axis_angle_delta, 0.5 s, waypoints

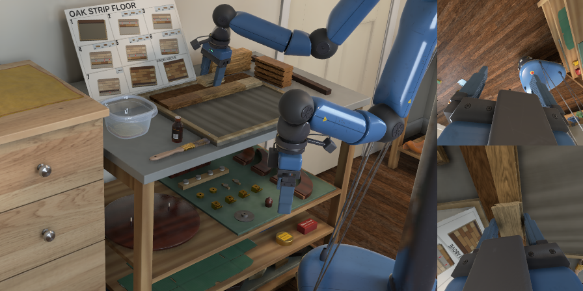R 604 -270 885, 14 -14 -98, -71 68 -20, 57. L 381 457 888, 0 0 -100, 0 -100 0, 94. Base. Camera 500 1690 1626, 3 -89 -45, -100 -7 7

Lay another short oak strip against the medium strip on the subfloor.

right position: 4.2 11.8 -1.5; rotation: 0.24 0.24 -0.94 0.7; gripper: 4.7
left position: 0.0 0.0 0.0
base: 0.0 0.0 0.0
